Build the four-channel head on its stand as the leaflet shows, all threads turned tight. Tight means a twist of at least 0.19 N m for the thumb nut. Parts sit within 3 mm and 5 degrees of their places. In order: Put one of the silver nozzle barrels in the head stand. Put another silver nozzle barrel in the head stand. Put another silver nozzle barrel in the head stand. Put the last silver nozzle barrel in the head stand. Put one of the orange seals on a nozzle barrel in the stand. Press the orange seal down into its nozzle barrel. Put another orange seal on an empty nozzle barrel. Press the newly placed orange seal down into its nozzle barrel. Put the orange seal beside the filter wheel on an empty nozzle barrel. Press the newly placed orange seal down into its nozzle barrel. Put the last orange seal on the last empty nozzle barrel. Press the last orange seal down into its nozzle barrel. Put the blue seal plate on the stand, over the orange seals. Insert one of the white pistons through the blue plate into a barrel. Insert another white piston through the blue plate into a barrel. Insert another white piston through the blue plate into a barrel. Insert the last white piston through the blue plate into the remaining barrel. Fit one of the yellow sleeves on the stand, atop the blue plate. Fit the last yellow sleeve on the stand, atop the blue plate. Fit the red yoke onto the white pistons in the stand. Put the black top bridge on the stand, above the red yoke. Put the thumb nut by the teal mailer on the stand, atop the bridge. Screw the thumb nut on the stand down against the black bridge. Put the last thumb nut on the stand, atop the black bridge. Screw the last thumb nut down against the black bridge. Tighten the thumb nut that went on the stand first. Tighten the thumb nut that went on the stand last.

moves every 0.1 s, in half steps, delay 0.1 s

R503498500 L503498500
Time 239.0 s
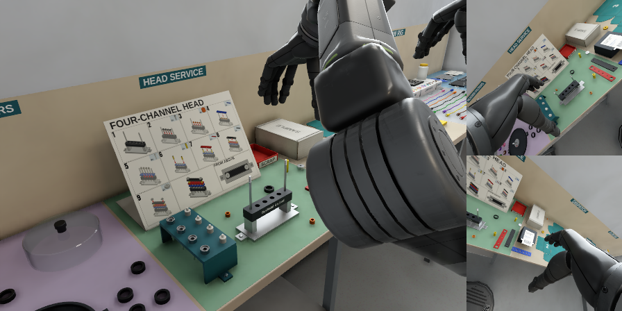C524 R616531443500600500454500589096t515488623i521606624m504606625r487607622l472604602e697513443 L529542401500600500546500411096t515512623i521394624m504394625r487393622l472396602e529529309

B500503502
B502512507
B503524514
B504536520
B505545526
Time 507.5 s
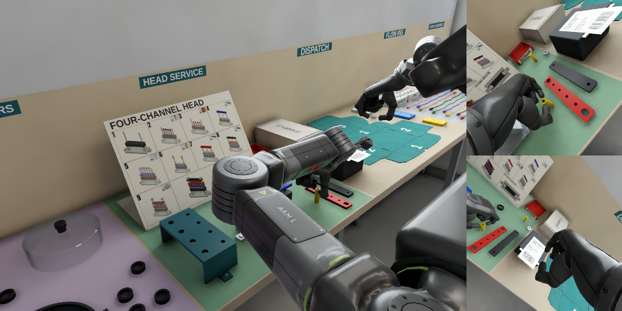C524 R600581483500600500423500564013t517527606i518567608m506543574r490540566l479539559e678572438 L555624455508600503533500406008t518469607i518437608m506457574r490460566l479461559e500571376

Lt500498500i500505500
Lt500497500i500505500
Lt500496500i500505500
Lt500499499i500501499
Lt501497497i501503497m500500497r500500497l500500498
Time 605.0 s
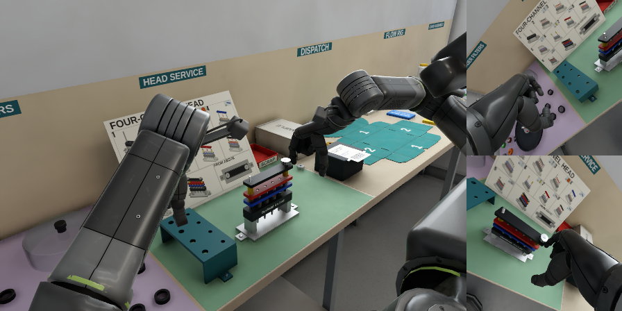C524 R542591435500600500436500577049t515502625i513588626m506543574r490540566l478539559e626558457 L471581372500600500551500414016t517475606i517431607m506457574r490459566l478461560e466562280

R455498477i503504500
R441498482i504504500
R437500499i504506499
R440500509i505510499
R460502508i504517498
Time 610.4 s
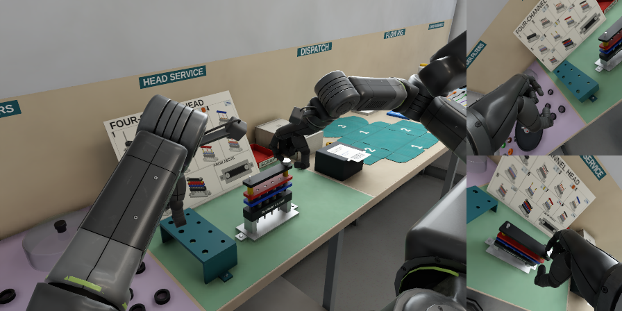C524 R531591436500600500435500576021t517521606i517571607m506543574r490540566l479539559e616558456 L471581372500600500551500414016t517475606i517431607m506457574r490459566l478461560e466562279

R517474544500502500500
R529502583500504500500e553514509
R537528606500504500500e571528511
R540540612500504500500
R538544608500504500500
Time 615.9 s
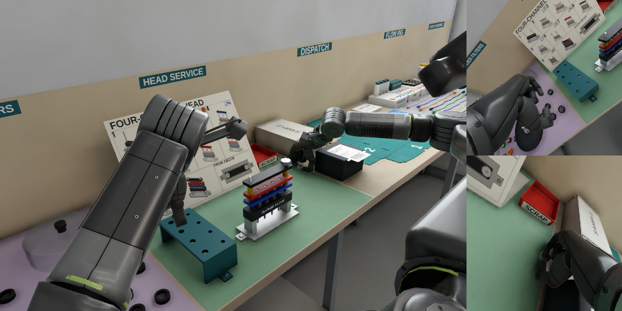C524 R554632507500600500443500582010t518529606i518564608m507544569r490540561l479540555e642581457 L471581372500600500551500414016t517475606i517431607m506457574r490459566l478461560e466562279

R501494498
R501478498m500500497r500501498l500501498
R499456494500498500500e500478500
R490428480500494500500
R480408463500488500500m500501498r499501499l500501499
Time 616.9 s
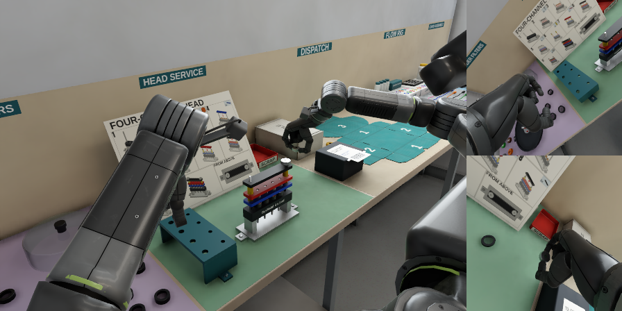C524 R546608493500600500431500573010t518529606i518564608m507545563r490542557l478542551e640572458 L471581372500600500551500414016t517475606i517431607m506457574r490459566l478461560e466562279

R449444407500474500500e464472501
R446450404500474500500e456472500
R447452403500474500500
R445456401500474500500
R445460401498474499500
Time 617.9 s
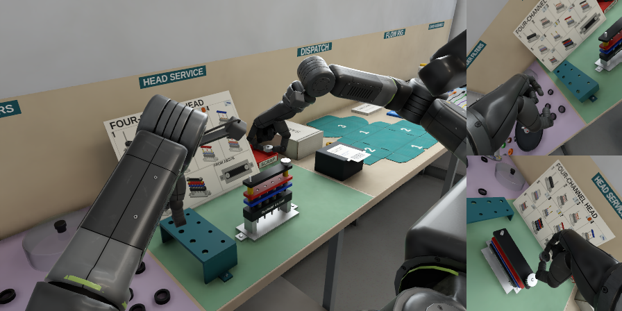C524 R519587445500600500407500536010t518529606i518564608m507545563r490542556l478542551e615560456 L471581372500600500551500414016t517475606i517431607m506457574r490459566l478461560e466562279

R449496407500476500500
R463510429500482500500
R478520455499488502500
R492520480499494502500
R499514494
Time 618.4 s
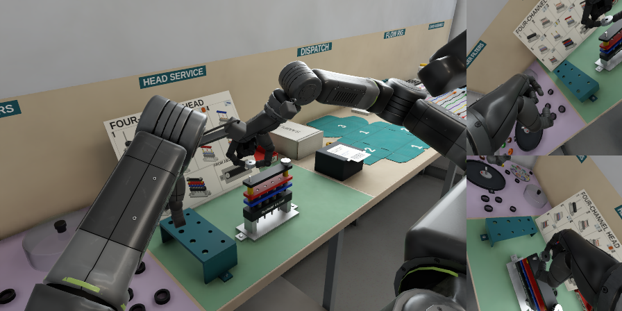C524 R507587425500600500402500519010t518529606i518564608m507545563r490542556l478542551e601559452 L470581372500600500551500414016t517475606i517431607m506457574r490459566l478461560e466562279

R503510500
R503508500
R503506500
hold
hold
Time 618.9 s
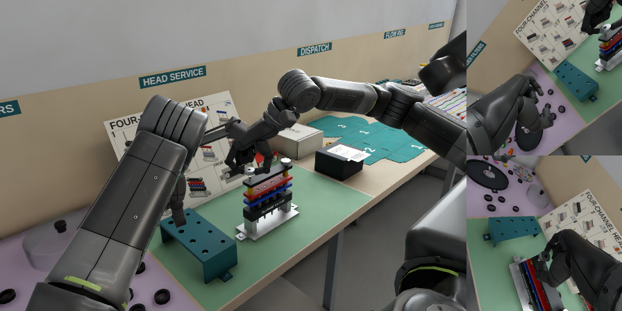C524 R507591424500600500402500518010t518529606i518564608m507545563r490542556l478542551e601561453 L471581372500600500551500414016t517475606i517431607m506457574r490459566l478461560e466562279

hold
R503496500
hold
hold
hold
hold
R504498501
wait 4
Rt499505498i501492497r500501499
hold
hold
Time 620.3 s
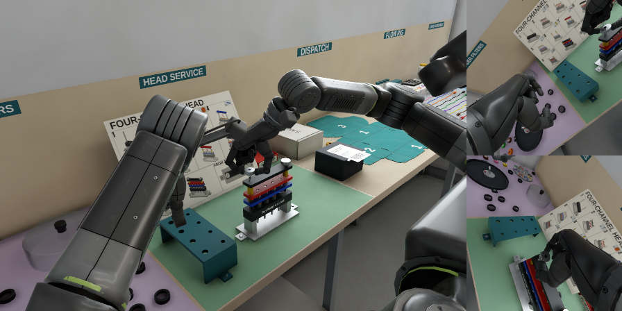C524 R507591424500600500402500518010t518529607i518564608m507545563r490542556l478542551e601561453 L471581372500600500551500414016t517475606i517431607m506457574r490459566l478461560e466562279

R504498501497500500500
R506500499496500502500
hold
R504502501
R504502501
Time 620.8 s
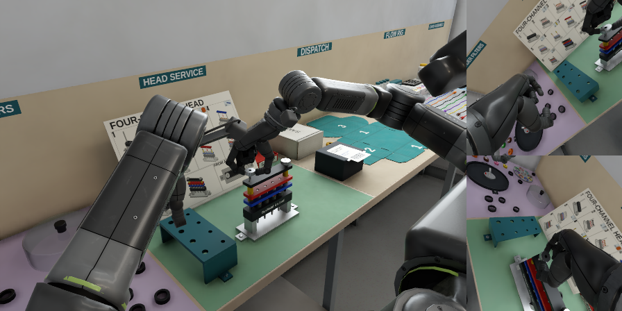C524 R507591424499600498402500518010t517529607i518564608m507545563r490543556l478542551e602562453 L471581372500600500551500414016t517475606i517431607m506457574r490459566l478461560e466562279

R503504500
R503504500
R503506500
hold
hold
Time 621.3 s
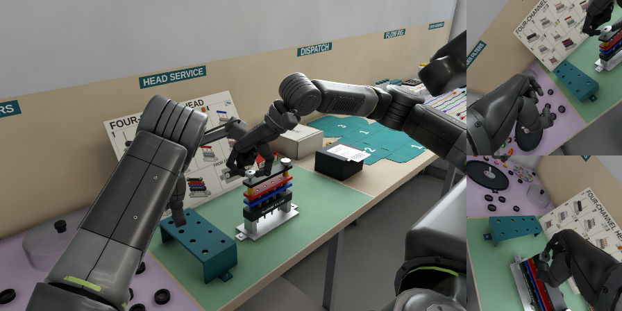C524 R507593424499600498402500518010t517529607i518564608m507545563r490543556l478542551e602563453 L471581372500600500551500414016t517475606i517431607m506457574r490459566l478461560e466562279

hold
hold
hold
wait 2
R503504500
R501510498500506500500
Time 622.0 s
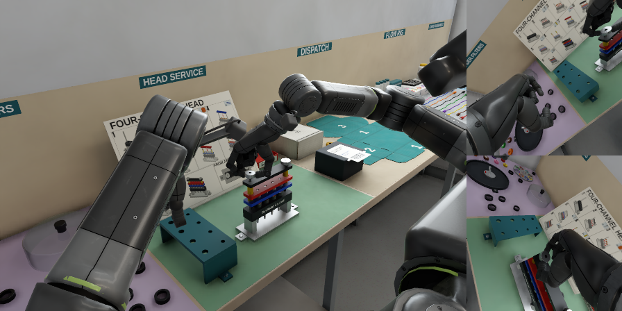C524 R507593424499600498402500518010t517529607i518564608m507545563r490543556l478542551e602563454 L471581372500600500551500414016t517475606i517431607m506457574r490459566l478461560e466562279

R503510500498538499500e490480493
R504502498498574499500
R504498498500596500500
R504498498502596501500
R503498500502564501500
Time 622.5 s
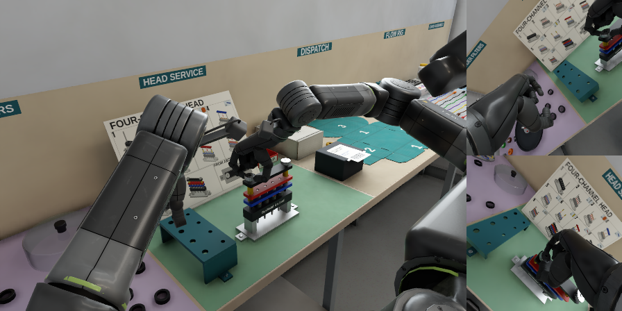C524 R507594424499600498422500562010t516529607i518564608m507545563r490543556l478542551e597558451 L471581372500600500551500414016t517475606i517431607m506457574r490459566l478461560e466562279

hold
R504498501500506500500
hold
hold
Rt501503499i501496499
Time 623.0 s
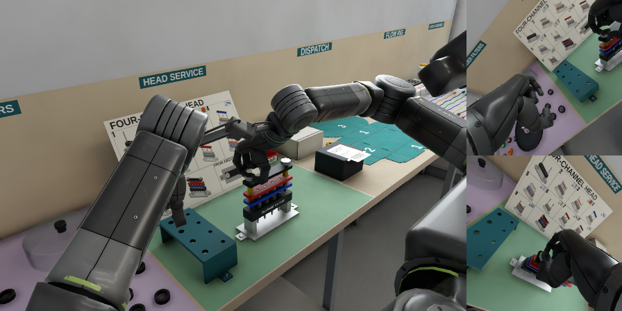C524 R507594424498600499436500577010t517529607i518564608m507545563r490543556l478542551e592555448 L471581372500600500551500414016t517475606i517431607m506457574r490459566l478461560e466562280

Rt499500500i500499500
Rt500499500i500501500
Rt500498500i500501500
Rt500497499i500502499
Rt499497500i499503500
Rt499492501i499509499m500499504r500499504l500499502
Rt499490502i498513501m500498507l500498505
Rt498485510i498516510m500498507r500498507l500499504
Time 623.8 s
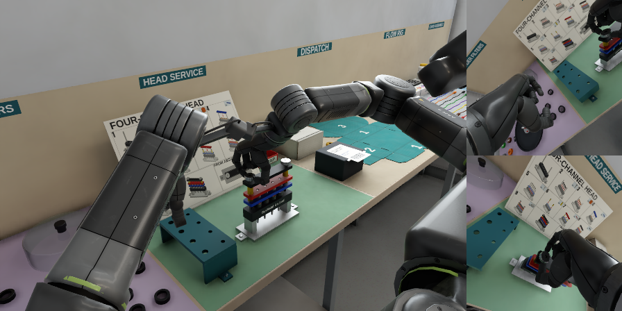C524 R507595424498600499436500577018t516524607i517569608m507544564r490543556l478541552e592555448 L471581372500600500551500414016t517475606i517431607m506457574r490459566l478461560e466562280

Rt499486514i499517517m500500506
Rt501487514m500501505r500501503l500500502
Rt503492508r500500502
Rt501497503r500500502
Ri500500501l500500502
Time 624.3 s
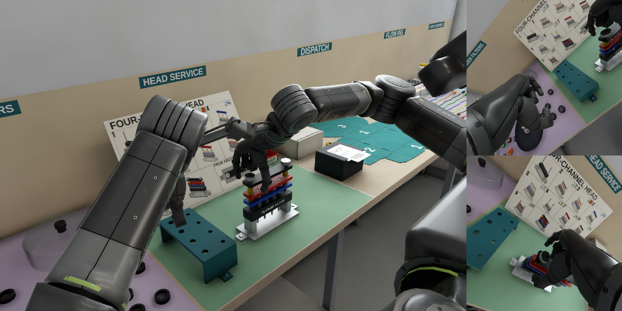C524 R507594424498600499436500577049t516503624i515591625m507543574r490542563l478540557e592555448 L471581372500600500551500414016t517475606i517431607m506457574r490459566l478461560e466562280

Rt499500500
Rt499499500r500499501
Rl501500501
Rl501499501
R503494500
R501484498
R502480494
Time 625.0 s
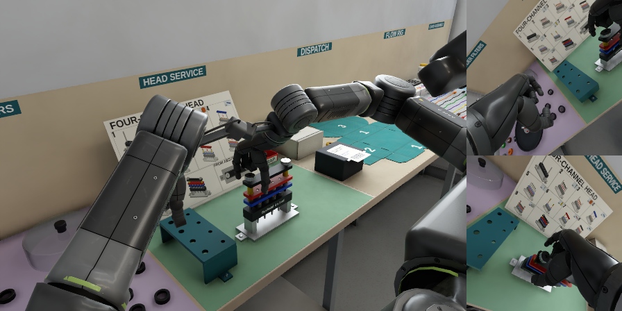C524 R507594424498600499436500577050t515502624i515591626m507544574r490540566l479539559e592555448 L471581372500600500551500414016t517475606i517431607m506457574r490459566l478461560e466562280

R503482490
R504488484501500498500
R504492481
R504492481
R504492481
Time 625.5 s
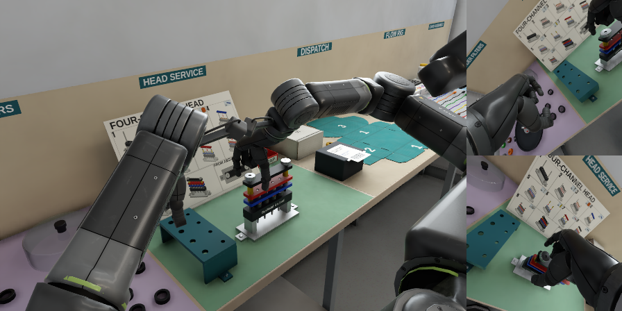C524 R507591421499600499436500577050t515502624i515591626m507544574r490540566l479539560e590553446 L471581372500600500551500414016t517475606i517431607m506457574r490459566l478461560e466562280

R504492481501500498500
R504494481
R503496485
hold
R504498498
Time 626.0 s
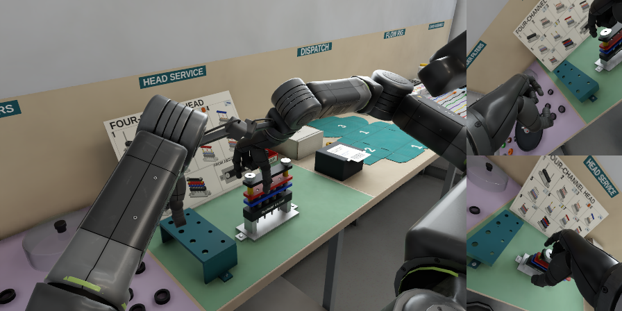C524 R508590417500600500436500577050t515502624i515591626m507544574r490540566l479539560e588552444 L471581372500600500551500414016t517475606i517431607m506457574r490459566l478461560e466562280

hold
hold
R516498494e509490501
R527500493e514492505
R538500502
R540500516
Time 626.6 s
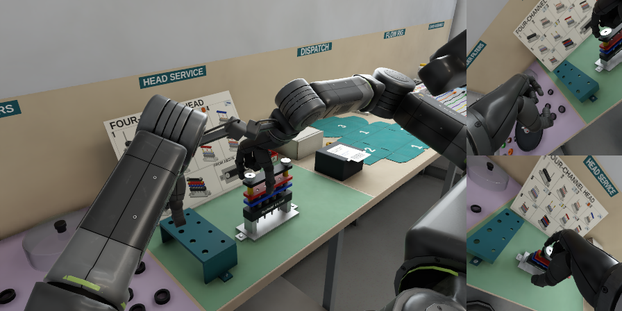C524 R510590416500600500436500577051t515502624i516593625m507544574r490540566l479539560e590550445 L471581372500600500551500414016t517475606i517431607m506457574r490459566l478461560e466562280

R547498517i498494500
R549498503i497490501
R532498483i498489501
R504496471i499492501
R480498466i500499500
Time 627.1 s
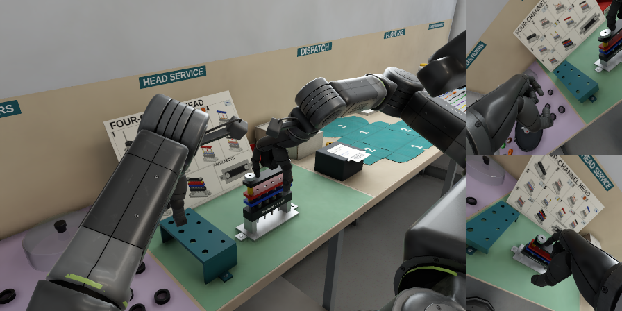C524 R519590417499600500436500577050t515502624i515590625m507544574r490540566l479539560e597551448 L471581372500600500551500414016t517475606i517431607m506457574r490459566l478461560e466562280

R468498469i501503500
R460500481
R457500498i503509500
R477500518i502509499
R502498531i500504499
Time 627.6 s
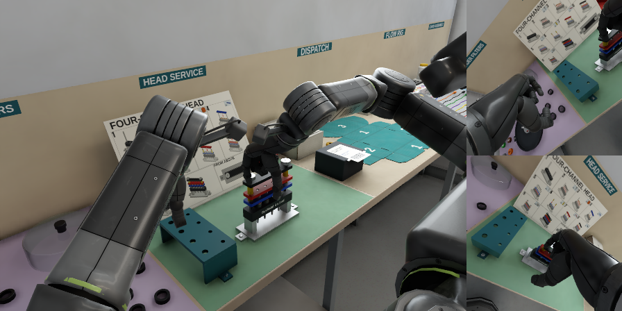C524 R511590411500600500436500577049t515502624i515589626m507544574r490540566l479539560e588550444 L471581372500600500551500414016t517475606i517431607m506457574r490459566l478461560e466562280

R525498533i499500500e532500518
R538498530i498498500
R548498520i498495501
R551498505i497490501
R530496482i498489502
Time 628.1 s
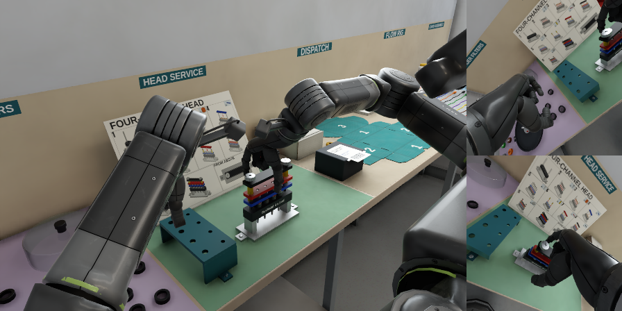C524 R515591418500600500436500576054t515502624i516599624m507544574r490540566l479539560e595551448 L470581372500600500551500414016t517475606i517431607m506457574r490459566l478461560e466562280

R505496469i499492501
R479498465i500499500
R468500469i501503500
R460500484
R458500500i502509499
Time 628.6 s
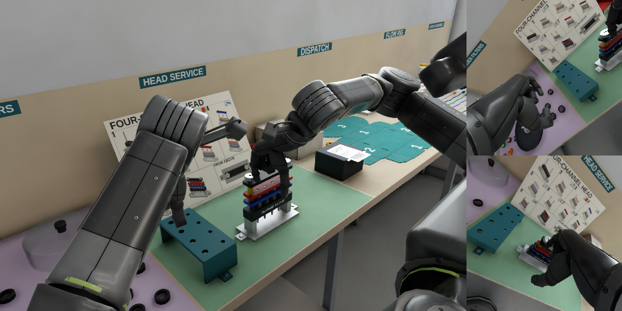C524 R516590412500600500436500577047t515502624i513584626m507544574r490540566l479539560e591550446 L471581372500600500551500414016t517475606i517431607m506457574r490459566l478461560e466562280

R477500518i502509499
R503498530i501506499
R525496533i499500500e532500518
R538496530e538500520
R548498520i498495500e537496517
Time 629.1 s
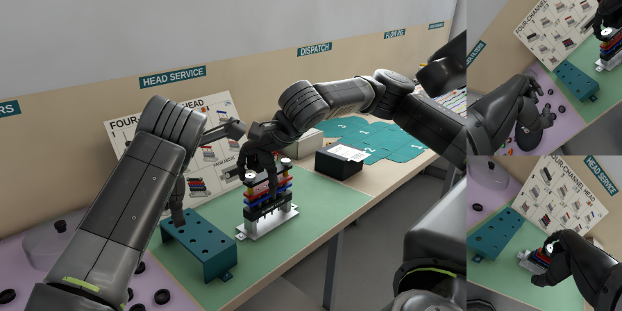C524 R511591416500600499435500576053t515502624i518596625m507544574r490540566l479539560e590551446 L470581372500600500551500414016t517475606i517431607m506457574r490459566l478461560e466562280

R549498503i497490501
R530498482i498489501
R504498471i499493501
R480500466i500500501
R468500469i501503500
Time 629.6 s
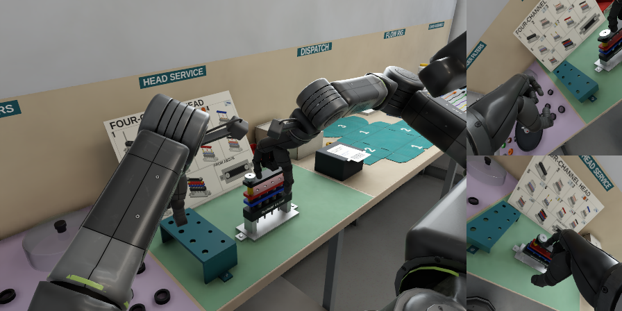C524 R519590416500600500436500577049t515502624i514588625m507544574r490540566l479539560e595550448 L471581372500600500551500414016t517475606i517431607m506457574r490459566l478461560e466562280

R458500480i503506500
R456500496i503509499
R477500518i502510499
R503498530i500504499
R526496536i499499500
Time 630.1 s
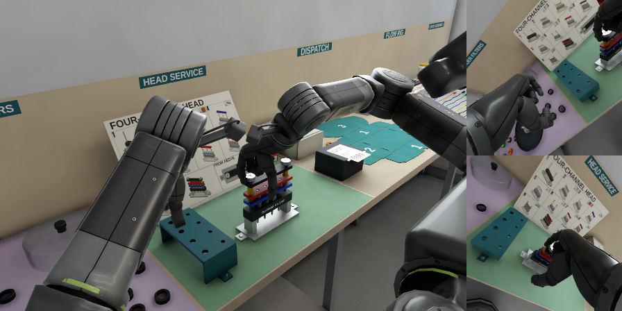C524 R510591412500600500436500577051t515502624i516593625m507544574r490540566l479539560e588550444 L470581372500600500551500414016t517475606i517431607m506457574r490459566l478461560e466562280

R538496530
R548498520i498495501
R549498503i497491501
R532498483i498489501
R505498469i499492501e485488489
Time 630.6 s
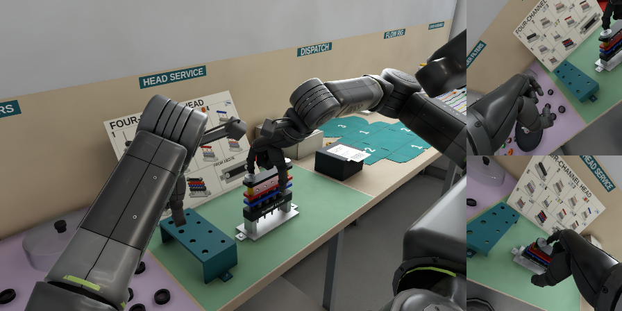C524 R518591418500600500436500577052t515502624i515595625m507544574r490540566l479539560e596552449 L471581372500600500551500414016t517475606i517431607m506457574r490459566l478461560e466562280

R480498463i500499500
R468498469i501503500
R458498482
R457500498i502509500
R476500517i501510499
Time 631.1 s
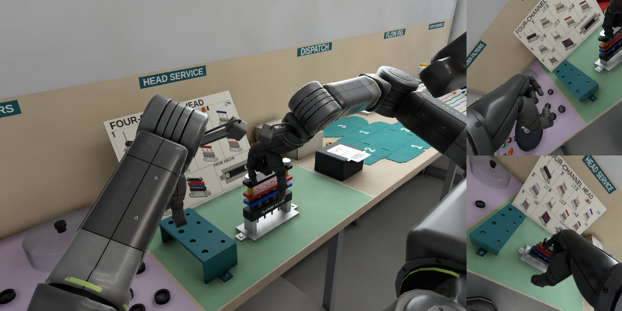C524 R514590411500600500436500577047t515502624i515585626m507544574r490540566l479539560e590550445 L471581372500600500551500414016t517475606i517431607m506457574r490459566l478461560e466562280

R503500530
R527496534i500499500
R538496530
R548498520i498494501
R549498503i497490501
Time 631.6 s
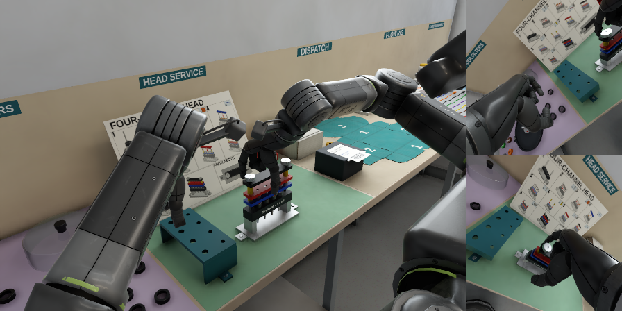C524 R513591417500600500435500576054t515502624i518599624m507544574r490540566l479539560e593551447 L470581372500600500551500414016t517475606i517431607m506457574r490459566l478461560e466562280

R530498482i498489501
R505498469i499493500e484488488
R480498466i499500500
R468498469i500503500
R458498480i502506500
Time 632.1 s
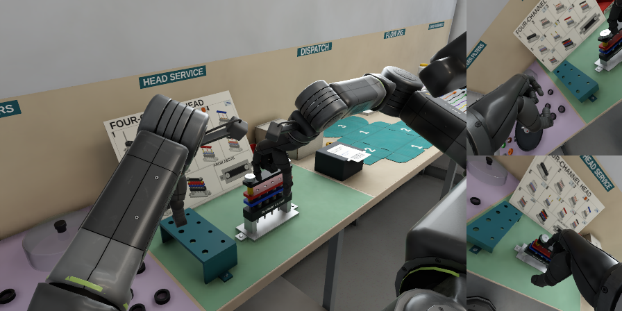C524 R518591414500600500436500577048t515502624i513586625m507544574r490540566l479539560e594550447 L471581372500600500551500414016t517475606i517431607m506457574r490459566l478461560e466562280

R455500497i503509500
R465500521i502510500
R478500534i501505500
R493498527i500499500
hold
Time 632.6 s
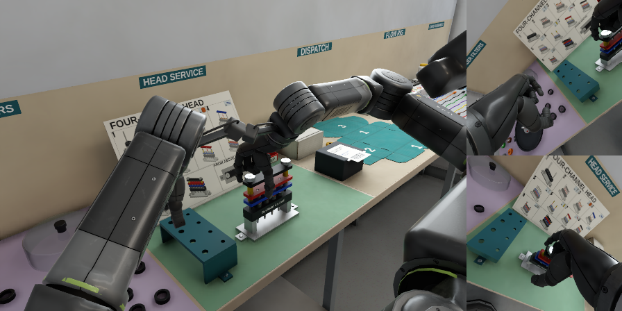C524 R508591415500600500436500577052t515502624i516594626m507544574r490540566l479539560e588551444 L470581372500600500551500414016t517475606i517431607m506457574r490459566l478461560e466562280

Ri499498500
hold
R503498500
hold
hold
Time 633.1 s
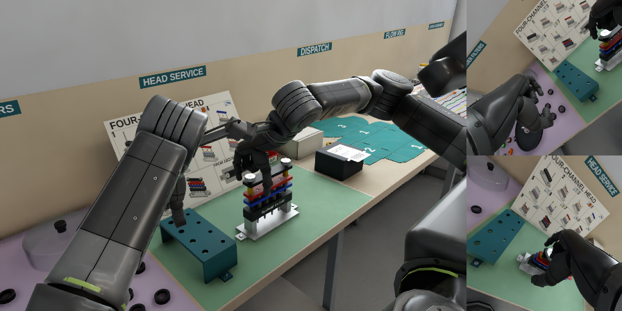C524 R508591416500600500436500577051t515502624i515592626m507544574r490540566l479539560e588551444 L471581372500600500551500414016t517475606i517431607m506457574r490459566l478461560e466562280

R515498496
R528498495
R537498507
R540498519i500498500
R547498517i498494500e537496517
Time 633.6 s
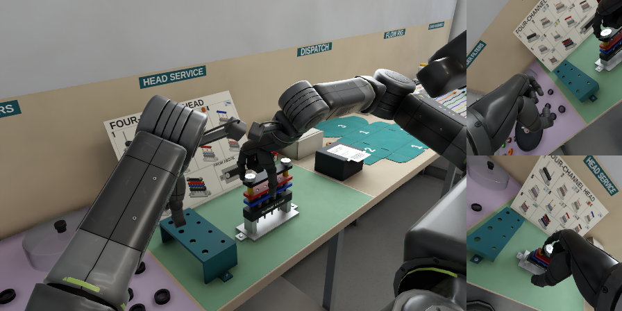C524 R511591416499600500435500576053t515502624i517596625m507544574r490540566l479539560e591551446 L470581372500600500551500414016t517475606i517431607m506457574r490459566l478461560e466562280

R549498503i497490501
R532498483i498489501
R504498471i500493501
R479498465i501500500
R468498469i501503500
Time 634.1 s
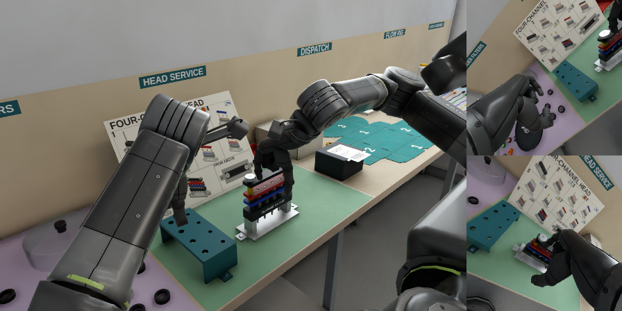C524 R519591416500600500436500577049t515502624i514588625m507544574r490540566l479539560e595551448 L471581372500600500551500414016t517475606i517431607m506457574r490459566l478461560e466562279

R460500481i502506500
R457500498i502509500
R477500518i501509499
R502498531i500504499
R527496534i500499500
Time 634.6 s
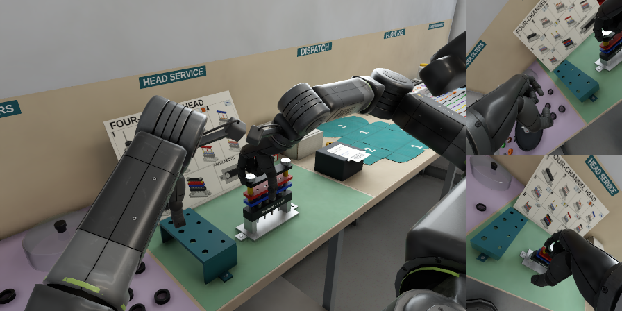C524 R510591412500600500436500577051t515502624i515593626m507544574r490540566l479539560e588551444 L470581372500600500551500414016t517475606i517431607m506457574r490459566l478461560e466562280

R538496530i499498500
R548498520e539496518
R549498503i497491501
R530498482i498489501
R504496471i499493501
